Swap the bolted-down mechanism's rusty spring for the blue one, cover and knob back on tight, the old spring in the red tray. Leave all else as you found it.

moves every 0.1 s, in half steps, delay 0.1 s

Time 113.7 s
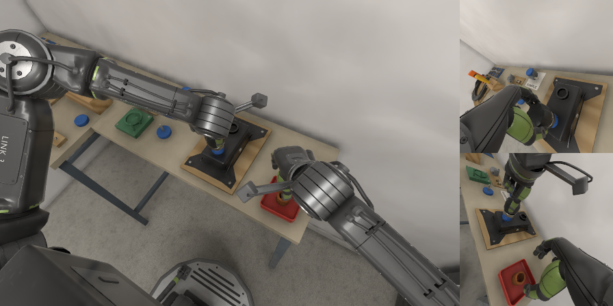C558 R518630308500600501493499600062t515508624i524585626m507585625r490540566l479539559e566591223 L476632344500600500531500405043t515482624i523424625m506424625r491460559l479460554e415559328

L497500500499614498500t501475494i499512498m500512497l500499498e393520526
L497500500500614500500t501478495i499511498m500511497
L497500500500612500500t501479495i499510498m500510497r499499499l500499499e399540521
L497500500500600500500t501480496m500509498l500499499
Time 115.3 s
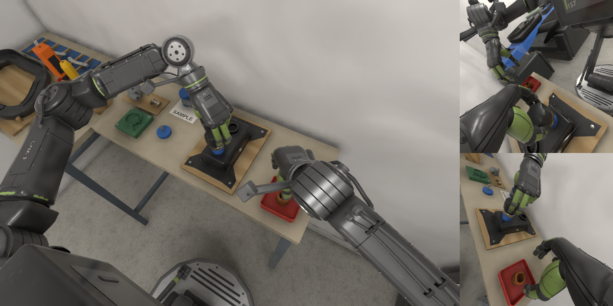C558 R518630308500600501493499600062t515508624i524585626m507585625r490540566l479539559e566591223 L476632345501600500443500582044t516483624i524424625m506424625r490458556l478458551e394599344

L499498498501544502500
L499498498500524503500
hold
Lt499475494
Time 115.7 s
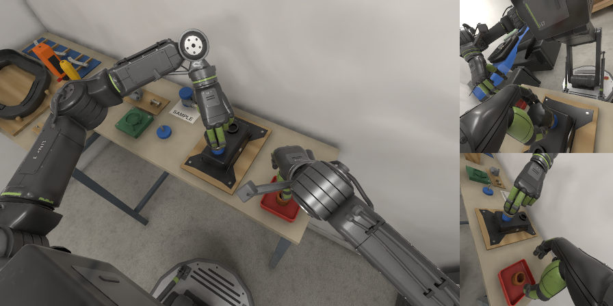C558 R518630308500600501493499600062t515508624i524585626m507585625r490540566l479539559e566591223 L476632345501600500468501595044t516482624i524423625m506424626r490458556l478458551e404599343

L499498498501500502500
Lt499479495i499512498m501510497
L499496498t499491499i500505499m500504499
L499494498t500501500i500499500m500499500
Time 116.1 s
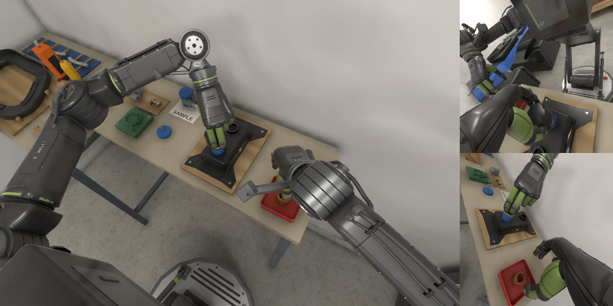C558 R518630308500600501493499600062t515508624i524585626m507585625r490540566l479539559e566591223 L476632345500600500468500595044t516483624i524423625m506424626r490458556l478458551e405598343

L499494498500498500500t500503500i500497500m499497500
L497494500500494500500t500504500i499495500m500496500e498492501
L497496500500478500500t500509500i500491500m500491500r500500503l500501503e479494503
L499498498500456500500t500507500i500493500m501494500r500501504
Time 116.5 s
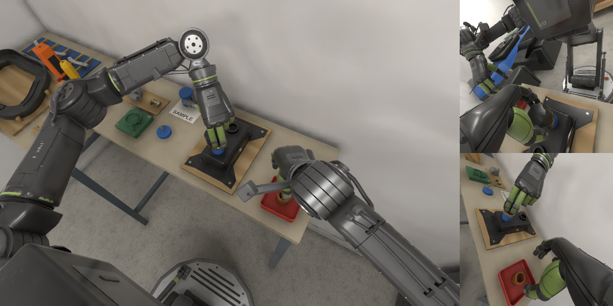C558 R518630308500600501493499600062t515508624i524585626m507585625r490540566l479539559e566591223 L476632345500600500464500593051t516486624i523419625m506420626r490458556l478458551e404598343

L497498497500426500500t499504500i500497500r500503504l501502506
L496498498500400500500i500501500r500501505e404490498
L496496498502392499500l500500503
L497498497502398499500r500500504l500500502e427466489
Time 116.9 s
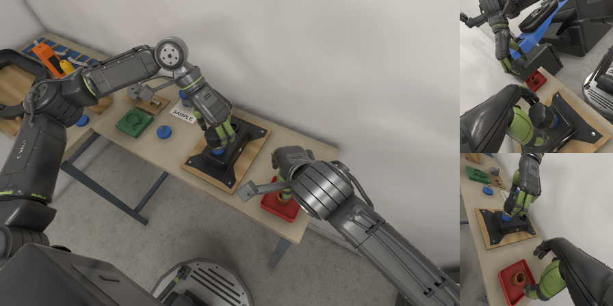C558 R518630308500600500493500600062t515508624i524585626m507585625r490540566l479539559e566591223 L476632345499600500418499557062t515492624i524415625m506415626r490460562l479461557e390597344

L500496497499404498500r500500502l500500502
L500498497499408498500r500500502
L500500497500412500500r500500502e482458489
L500498497500414500500
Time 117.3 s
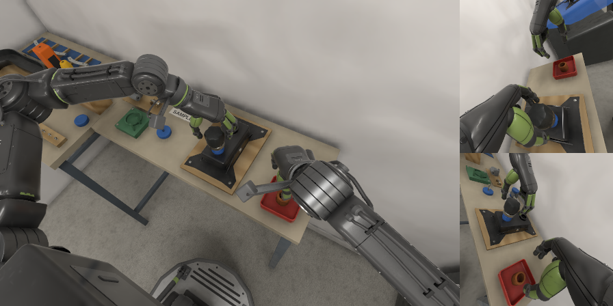C558 R517630308500600500493500600062t515508624i524585626m507585625r490540566l479539559e566591223 L476632345500600501402500482062t515492624i524415625m506415626r490460565l478461559e377587341

L500498497500414500500e520452493
L500498497500410500500
L499498498500404500500e557456496
L499498498500398500500
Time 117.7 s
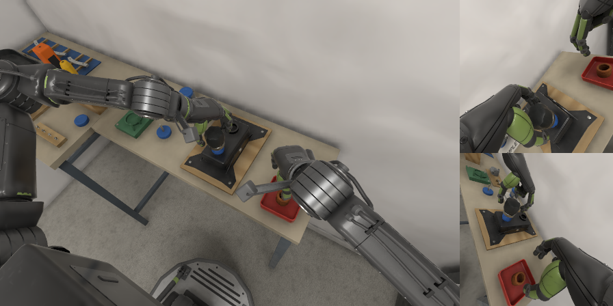C558 R517630308500600501493499600062t515508624i524585626m507585625r490540566l479539559e566591223 L476632345500600500427500432062t515492624i524415625m506415626r490460566l478460559e381580340

L502498499500390500500
L502498499500384500500e609470486
L499498498501384502500
L497498497500382503500e609472467
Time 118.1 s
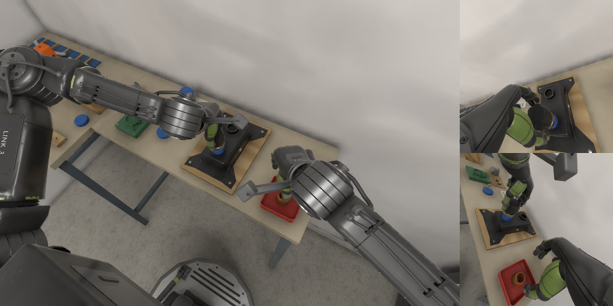C558 R518630308500600500493500600062t515508624i524585626m507585625r490540566l479539559e566591223 L476632345501600500500500400062t515492624i524415625m506415626r490460566l478460559e400572338

L499500496498382501500e603460454
L499496498500382500500e593476458
L499496498500382500500e581494465
L496500498498384501500e571504469
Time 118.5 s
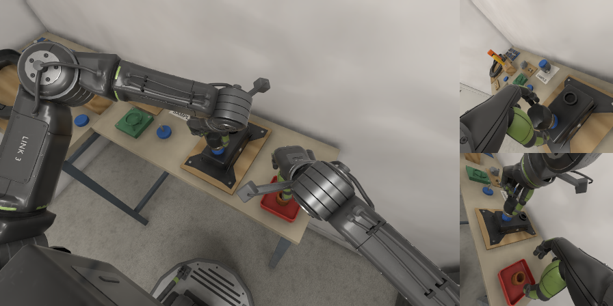C558 R518630308500600501493499600062t515508624i524585626m507585625r490540566l479539559e566591223 L477632344500600500583500444062t515492624i524415625m506415626r490460566l478460559e425566329

L499498498500398500500e553510476
L499498498500416500500
L496498498500438500500e530504485
L496500498500458500500e528482471
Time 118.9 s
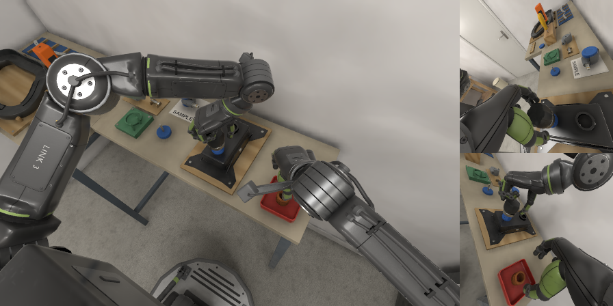C558 R518630308500600501493499600062t515508624i524585626m507585625r490540566l479539559e566591223 L477632344500600500600500501062t515492624i524415625m506415626r490460566l478460559e432568326

L499496498502478499500e520480475
hold
L497498500
hold
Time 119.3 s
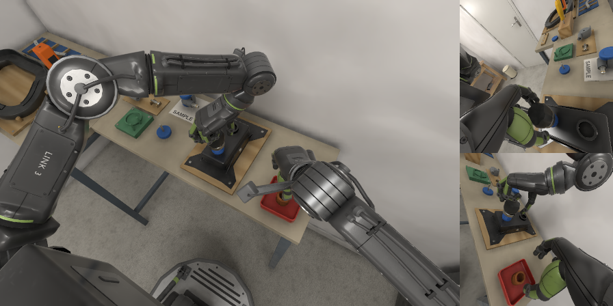C558 R518630308500600501493499600062t515508624i524585626m507585625r490540566l479539559e566591223 L477631344500600501599500516062t515492624i524415625m506415626r490460566l478460559e436565321

hold
hold
L496500498t500490500i500509500m500510500
L496502498t500488500i500512500m500512500
L497502500500508500500t500488500i500511500m500511500
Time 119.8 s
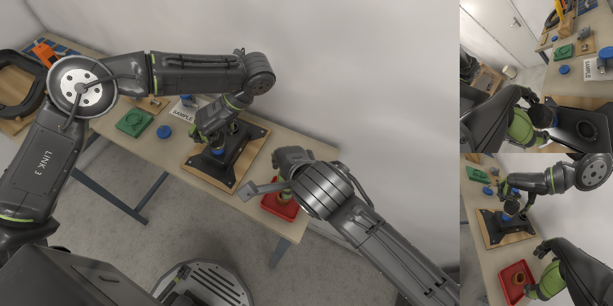C558 R518630308500600501493499600062t515508624i524585626m507585625r490540566l479539559e566591223 L477632344500600500599500515059t515490624i524417626m506417626r490460566l478460559e436565321

L498500501500520500500t501495499i500502499m500502498r500500499e494508508
L500500500499540498500t501481496i499508498m500508496r500500497l501500498
L500500500499564498500t503468491i498515497m499515495
L497498500502590499500t503466490i498517497m499517495r500500497l501499497
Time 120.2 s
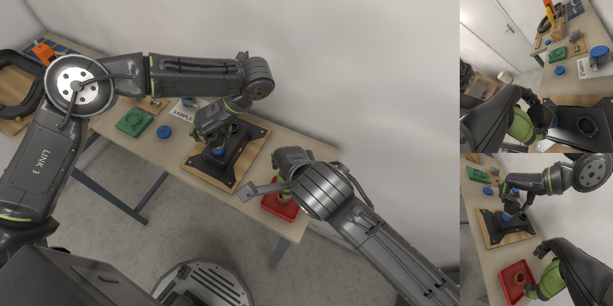C558 R518630308500600501493499600062t515508624i524585626m507585625r490540566l479539559e566591223 L477632344500600500600500493045t515482624i524422625m506422625r490460565l479460558e433564322

L497498500502608499500t503465489i498521496m500521494r500500497e456458498
L496500501500616500500t503464488l501500498e438474516
L496500501498616501500r500500497l500500498e419502541
L498500501500618500500t503465489i498518496m500519495l500500498
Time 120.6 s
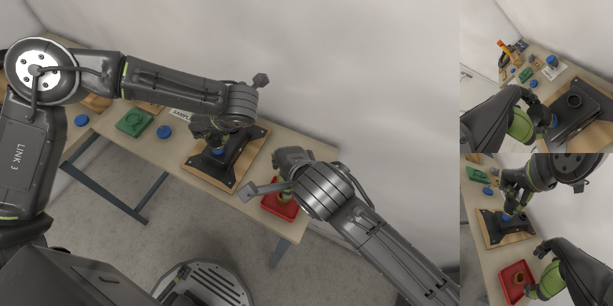C558 R518630308500600501493499600062t515508624i524585626m507585625r490540566l479539559e566591223 L476632344500600500573500431043t515482624i524424625m506423625r490460562l479460556e424558323

L498500501499618498500t502468491i498517497m500517496r500500497l500500498
L498500501499620498500t502470491i498514497m500515496r500499497l500499498
L498500501500618500500t502473493i499513498m500514497l500499498e390524528
L497500500500610500500t502475494i499511498m500512497r500499498l500499498
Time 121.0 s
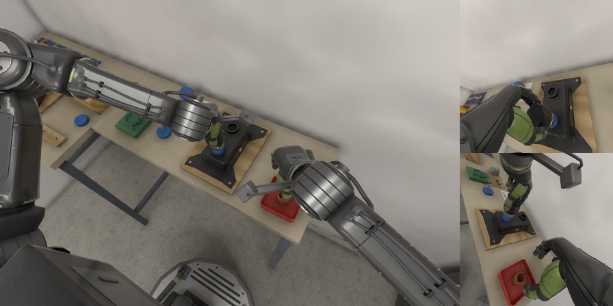C558 R518630308500600501493499600062t515508624i524585626m507585625r490540566l479539559e566591223 L476632344500600500493500400043t515483624i524424625m506424625r490460559l479460553e403560332

L497500500500604500500t502478495i499510498m500511497r500499499
L497500500499596498500t501479496i498509499m500510498r500499499e427542513
L499500498499586498500
L500498500499580498500t500476495i499511499m500511498r499499499
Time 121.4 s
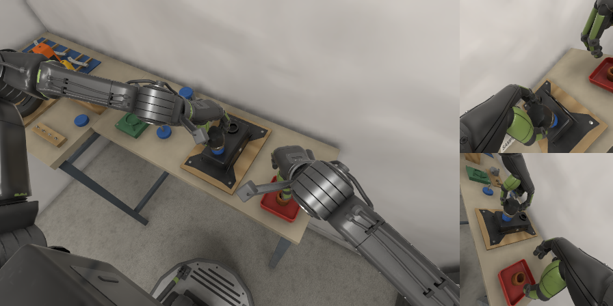C558 R517630308500600501493499600062t515508624i524585626m507585625r490540566l479539559e566591223 L476632345500600500424500435044t516483624i524424625m506424625r490459557l478459551e383568336

L500498500500578500500t500474494i499512498m500512497r499499499
L500498500502578499500t500473493e488574523
L500498500502578499500t498473494m501512497e503596529
L500498500500584500500t496474494m501510497e526604528
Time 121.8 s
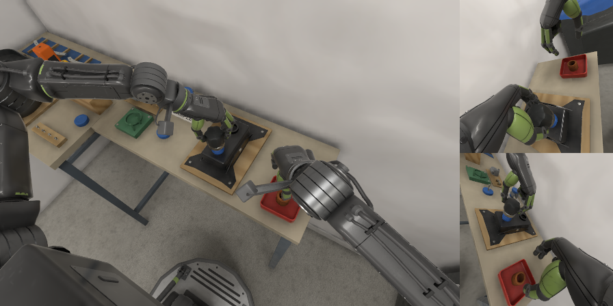C558 R517630308500600501493499600062t515508624i524585626m507585625r490540566l479539559e566591223 L476633345500600500400500494043t520483624i523424626m505425625r490458556l478459551e378585341

L500498497500596500500t493474494m501510497e548592522
L500498497500600500500t489475493r500499500
L500500497500594500500
L500498500500578500500t489477494
